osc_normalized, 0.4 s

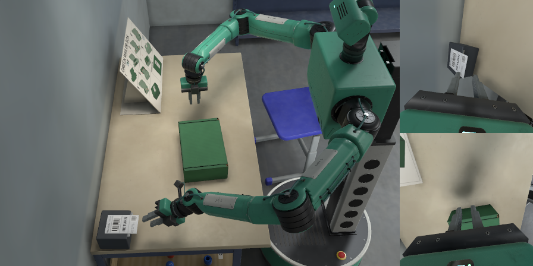R 606 -201 138, 1 0 -100, -100 -7 -1, 22. L 781 376 104, 81 -3 -58, -58 2 -81, 30. Base. Camera 593 1193 1441, 0 -68 -74, -100 3 -3

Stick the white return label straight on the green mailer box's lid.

[0.002, -0.001, -0.002, 0.000, 0.000, 0.000, 0.60, 0.251, -0.040, -0.117, -0.001, 0.001, -0.014, 0.45, 0.000, 0.000, 0.000]
